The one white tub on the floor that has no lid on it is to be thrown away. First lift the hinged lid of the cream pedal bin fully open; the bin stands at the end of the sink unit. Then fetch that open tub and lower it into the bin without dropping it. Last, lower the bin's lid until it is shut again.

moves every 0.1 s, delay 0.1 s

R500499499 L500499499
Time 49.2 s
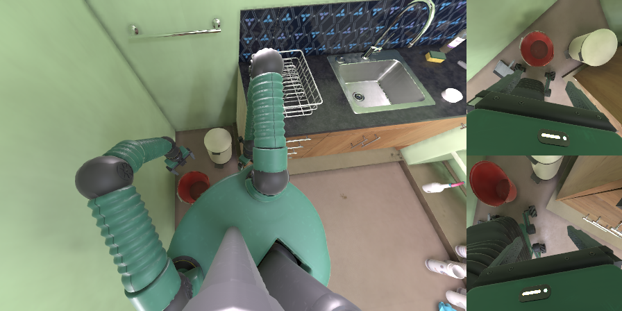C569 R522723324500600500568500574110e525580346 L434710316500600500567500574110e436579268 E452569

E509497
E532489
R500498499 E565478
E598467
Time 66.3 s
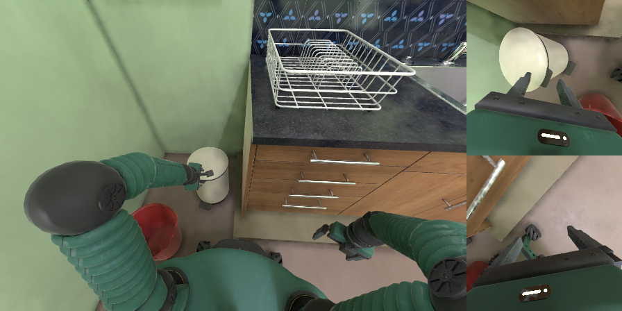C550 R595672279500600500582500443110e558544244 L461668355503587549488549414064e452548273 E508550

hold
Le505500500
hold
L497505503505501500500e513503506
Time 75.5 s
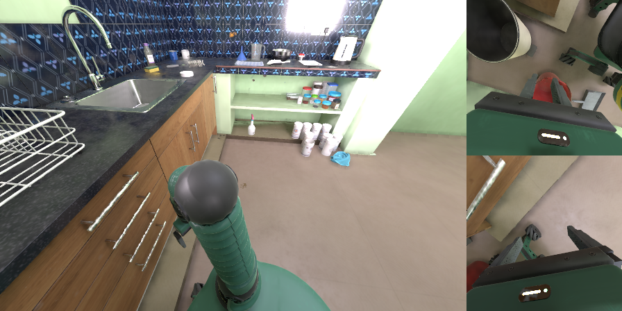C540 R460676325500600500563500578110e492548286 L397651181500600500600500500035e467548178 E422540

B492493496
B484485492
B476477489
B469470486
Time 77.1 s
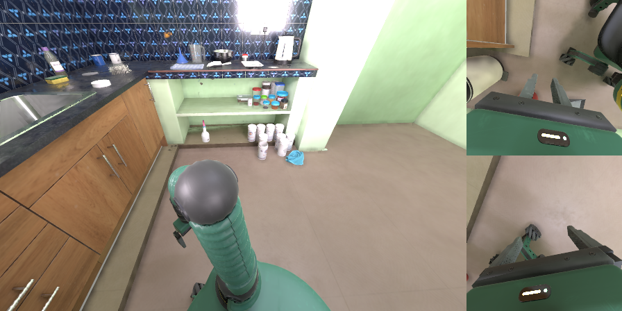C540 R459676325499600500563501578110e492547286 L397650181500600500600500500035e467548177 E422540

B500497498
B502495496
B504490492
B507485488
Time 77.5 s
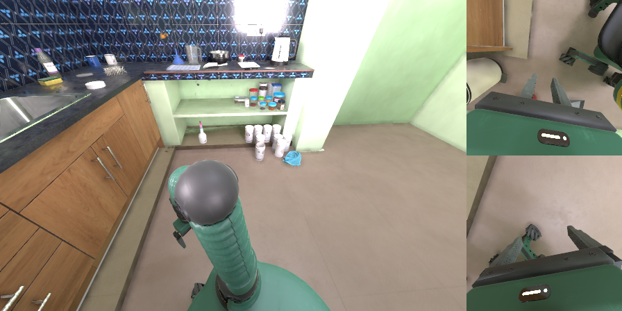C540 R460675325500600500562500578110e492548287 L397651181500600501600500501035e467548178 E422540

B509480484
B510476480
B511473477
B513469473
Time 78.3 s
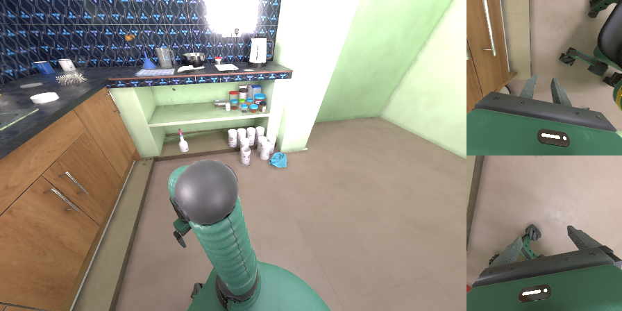C540 R460675326500600500563500578110e492548287 L397651182500600500600500500035e468548179 E422540

B519450458
B521447456
B522444453
B522441451
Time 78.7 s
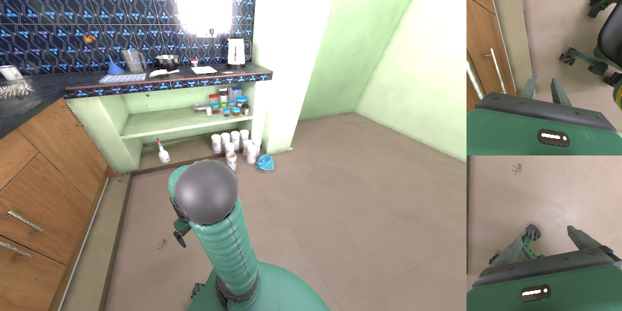C540 R460675326500600500563500578110e492548287 L397651182500600500600500500035e468548179 E422540

B523439449
B524437447
B524436446
B525434446
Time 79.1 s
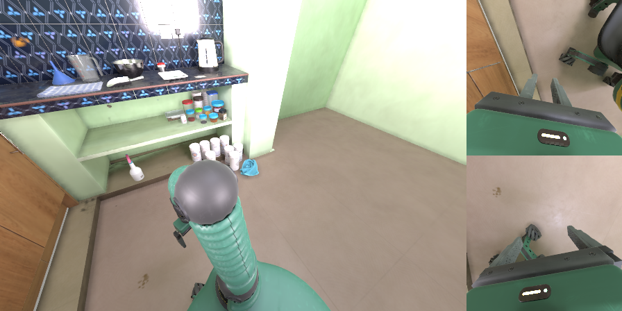C540 R460675326500600500563500578110e492548287 L397651182500600500600500500035e468548179 E422540

B525433445
B525433444
B525432443
B525432443
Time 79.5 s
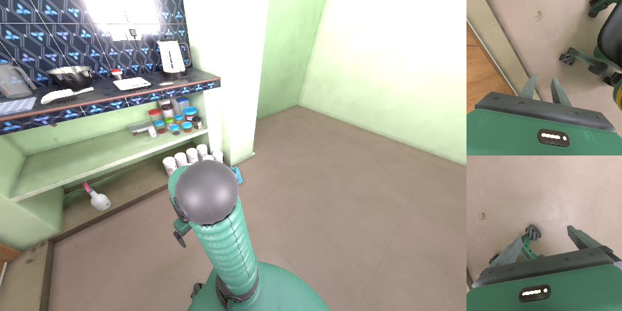C540 R460676325500600500563500578110e492548287 L397651181500600500600500500035e468548178 E422540

B525433444
B525433444
B525434445
B525435446
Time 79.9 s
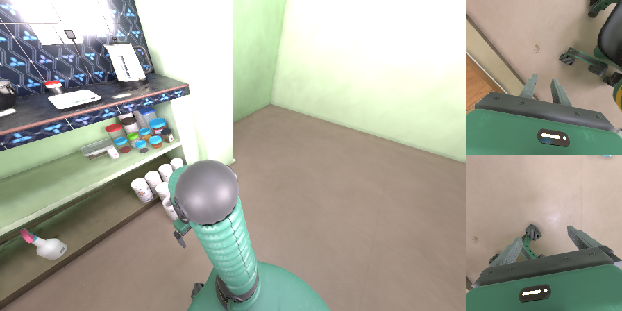C540 R460675326500600500563500578110e492548287 L397651181500600500600500500035e468548178 E422540

B524437447
B523439449
B522441450
B522443452
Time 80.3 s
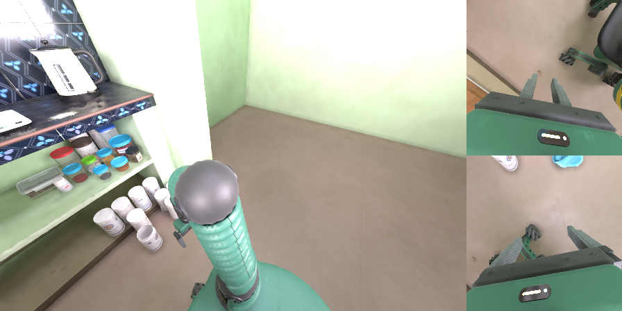C540 R460676325500600500563500578110e492548286 L397651181500600500600500500035e468548178 E422540

B521445455
B520448457
B519452460
B517456463
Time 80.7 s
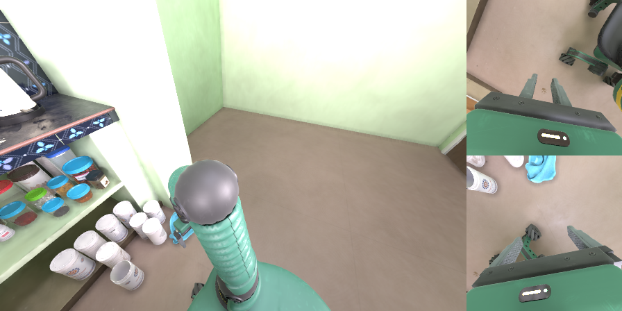C540 R460676325500600500563500578110e492548286 L397651181500600500600500500035e467548178 E422540

B516459465
B515463468
B513467472
B512471476
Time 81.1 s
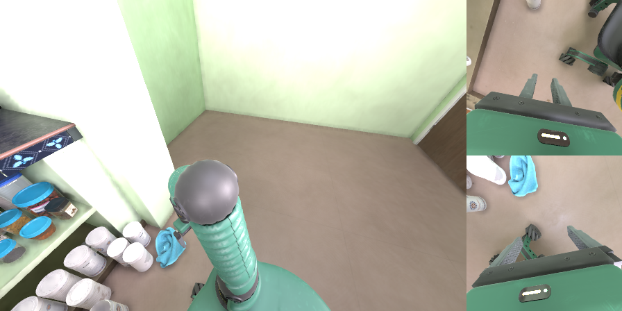C540 R460676325500600500563500578110e492547286 L397651181500600500600500500035e468548177 E422540

B510475479
B509479482
B507484486
B505488490
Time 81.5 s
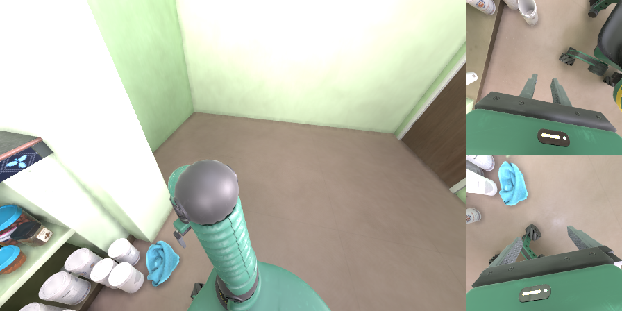C540 R460676325500600500563500578110e492547286 L397651181500600500600500500035e467548177 E422540

B503493494
hold
hold
hold
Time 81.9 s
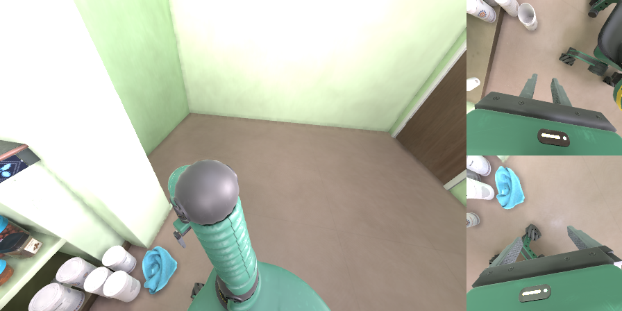C540 R460676325500600500563500578110e492547286 L397651181500600500600500500035e467548177 E422540

hold
hold
E506501
E525503
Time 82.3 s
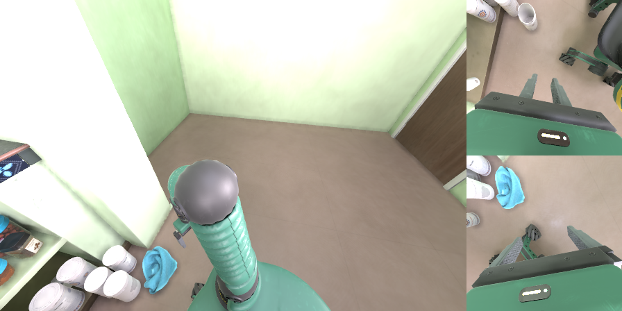C540 R460676325500600500563500578110e492548286 L397651181500600500600500500035e467548178 E422540

E553507
E584512
E612516
E634519
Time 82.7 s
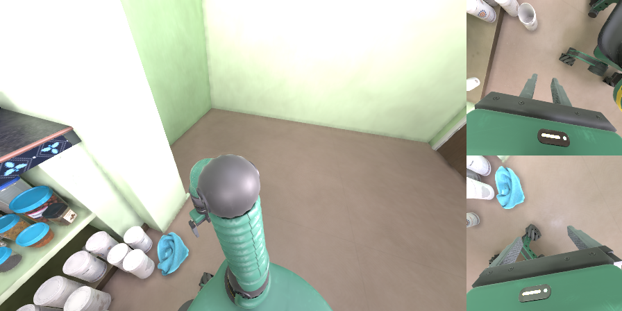C542 R479675332500600500576500565110e503547287 L390650202500600500598500481035e458547186 E433542

E649521
E655521
E653521
E641520
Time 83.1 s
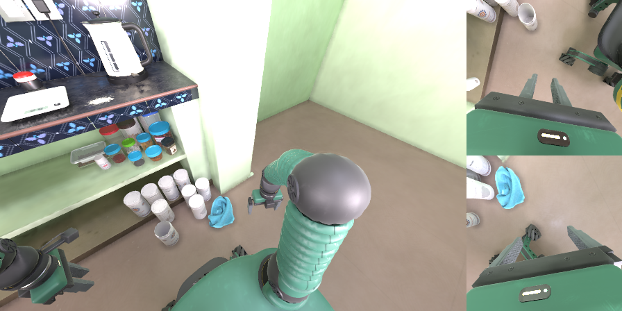C547 R544673326500600500600500507110e537545276 L396648274500600500568500427035e441546220 E469547

E621517
E594513
E562508
hold
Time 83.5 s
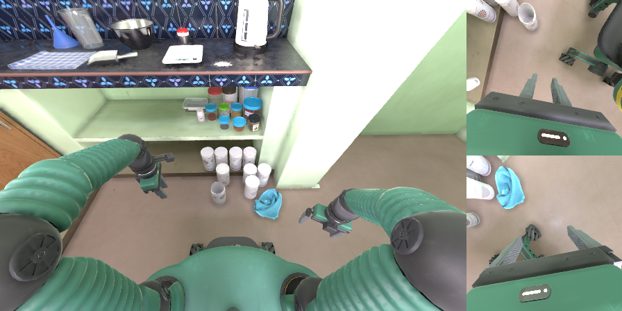C551 R589672289500600500588500452110e556544251 L436647325500600500518500402035e445544255 E502551

hold
hold
hold
hold
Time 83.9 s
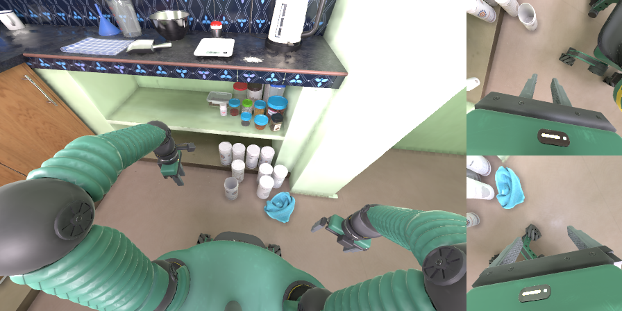C552 R595671279500600500582500443110e558543244 L447647332500600500507500400035e448544262 E508552

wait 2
L508508504500502500500
L517518509500505500500
L526527514500507500500
L531532516501508500500
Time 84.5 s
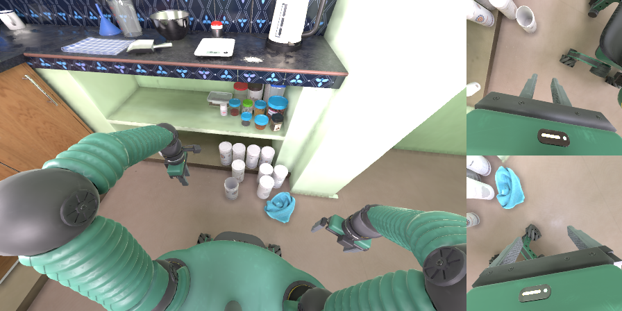C552 R595671279500600500582500443110e558543244 L452652335500600499502499400035e447545266 E508552

L534535517501509500500
L535535518501509500500
L535535518501509500500
L535535518501509500500
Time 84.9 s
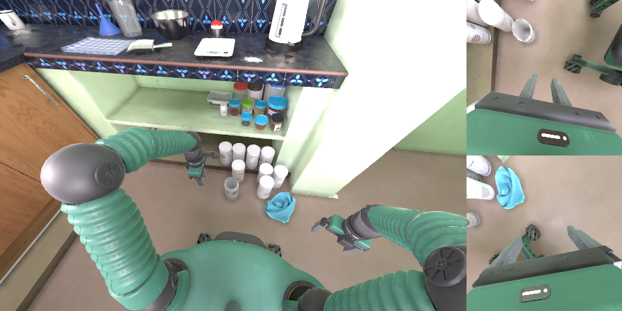C552 R595671279500600500582500443110e558543244 L467668342500600499489499401035e445551282 E508552

L535536518501509500500
L535536518501509500500
L534536518501509500500
L532537519501508499500
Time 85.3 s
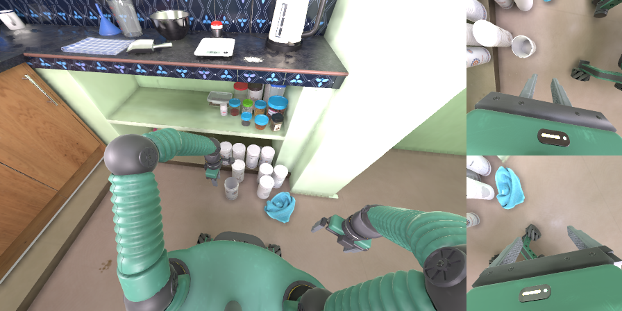C552 R595671279500600500582500443110e558543244 L482684350499600499476499403035e450563298 E508552

L527540519502506499500
L521543518502505500500
L515545517
L509545516
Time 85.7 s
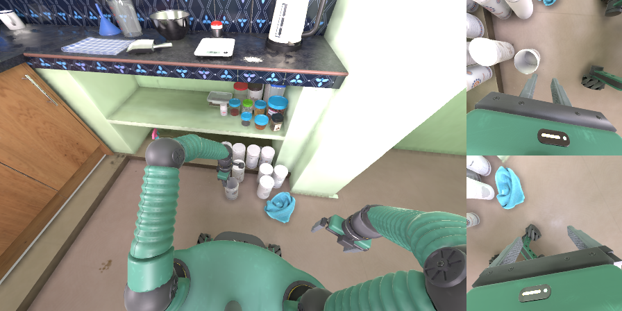C552 R595671279500600500582500443110e558543244 L493703358500600499467499406035e458579311 E508552

L505537513
L502527510
L501513506
L500503502
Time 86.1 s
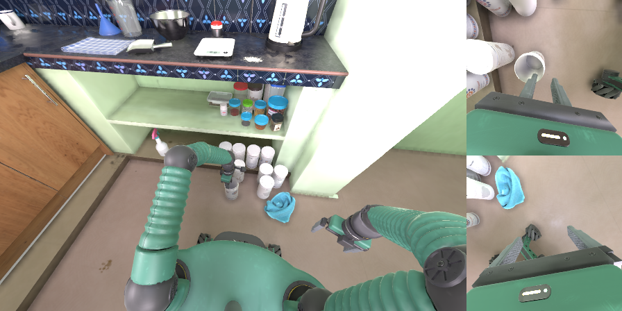C552 R595671279500600500582500443110e558543244 L495718363500600499467499406035e463593318 E508552

hold
hold
hold
L500499500500501500500
L500505499
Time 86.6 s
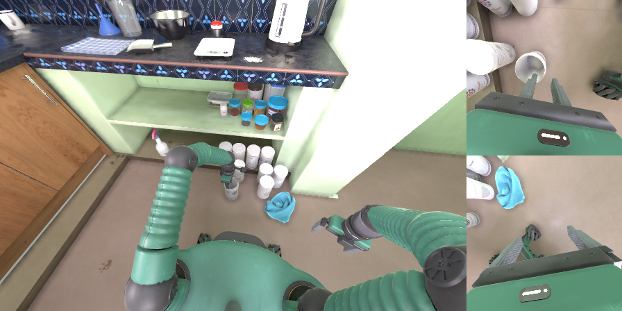C552 R595671279500600500582500443110e558543244 L495718363500600500467500405035e463594318 E508552

L500516499
L499525500500500499497
L499531499
L499531499500500500494
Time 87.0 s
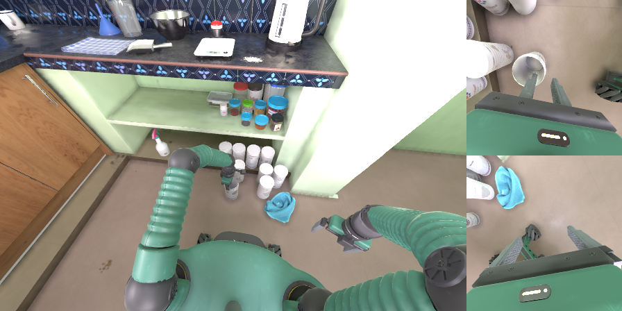C552 R595671279500600500582500443110e558543244 L495725363500600500466500406032e464599320 E508552

L500528499
L500523500501500500494
L500518500
L500512500
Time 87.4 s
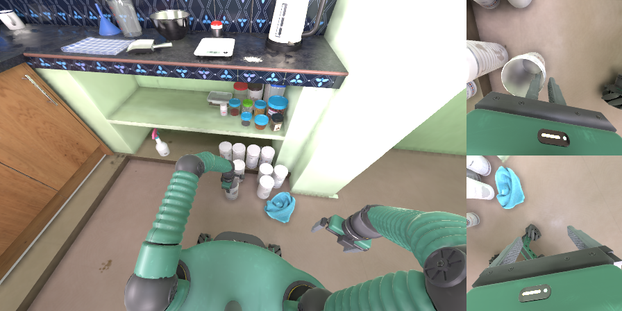C552 R595671279500600500582500443110e558543244 L495738362500600499466499406020e466610322 E508552

hold
hold
hold
L500499500500500500480
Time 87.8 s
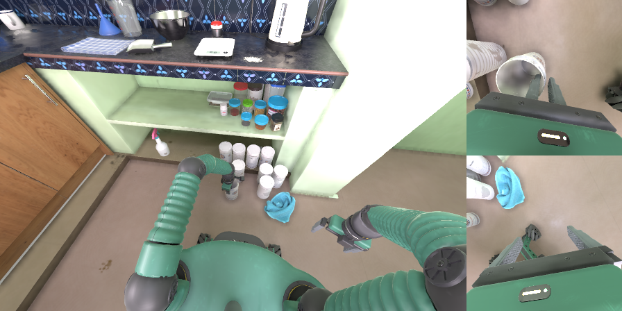C552 R595671279500600500582500443110e558543244 L495741362500600500466500406020e466612322 E508552

hold
hold
hold
hold
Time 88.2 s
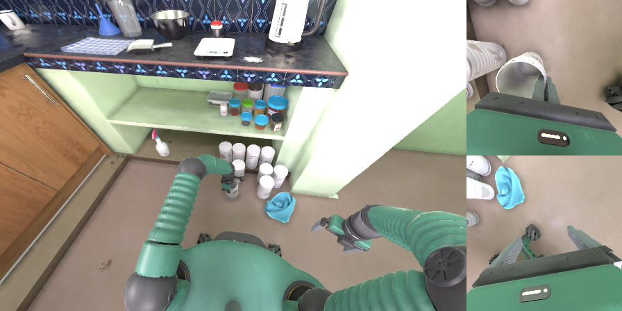C552 R595671279500600500582500443110e558543244 L495741362500600500466500406005e466613322 E508552

hold
hold
L500498500
hold
L500498501
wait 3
L500488498
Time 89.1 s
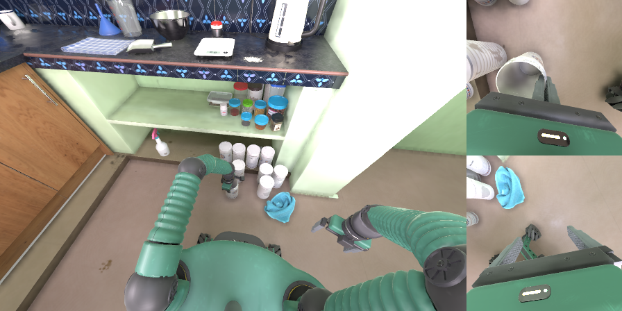C552 R595671279500600500582500443110e558543244 L495741363500600500466500406005e466613322 E508552

L499476496
L499464496
L499456496
L499450497
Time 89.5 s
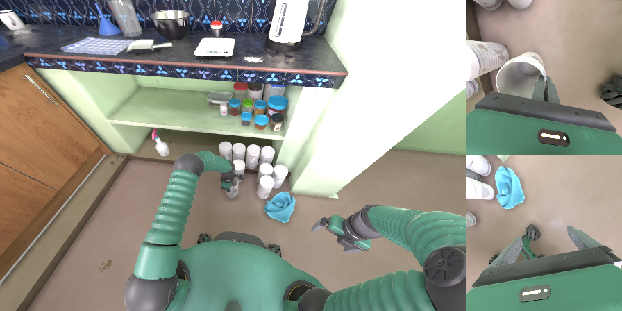C552 R595671279500600500582500443110e558543244 L495733362500600500466500406005e465604321 E508552

L499447498
L499445498
L498445498
L499445497
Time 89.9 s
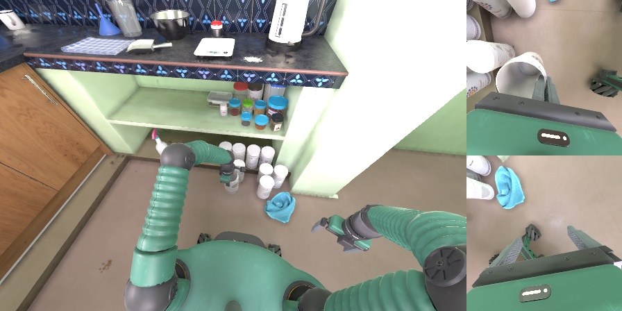C552 R595671279500600500582500443110e558543244 L494711361500600500467500406005e462587316 E508552

L498446497
L496446496
L493446494500498500500
L486449490500496500500
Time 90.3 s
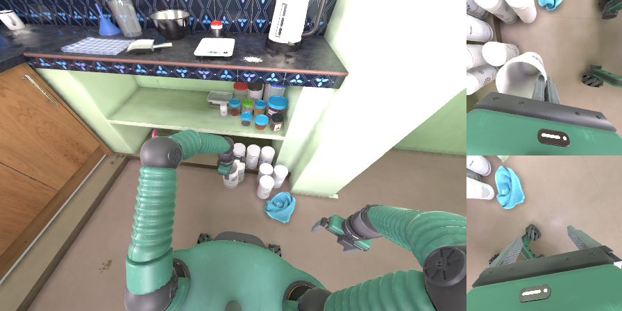C552 R595671279500600500582500443110e558543244 L493688359500600500466500406005e458573307 E508552

L478453487499495500500
L470459483499493499500
L466465479499491499500
L461470477499490500500
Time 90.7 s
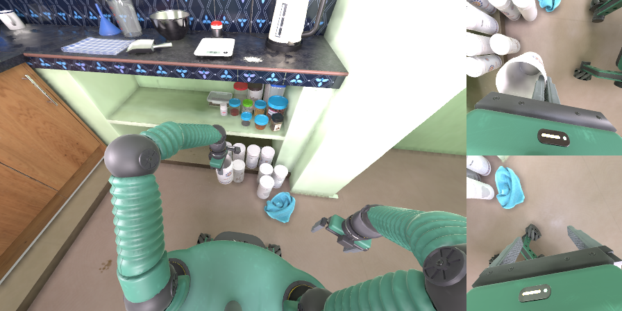C552 R595671279500600500582500443110e558543244 L484668354501600501474501403005e452560295 E508552

L459473476499490501500
L458475476499490500500
L457476476499489500500
L458476476500489500500
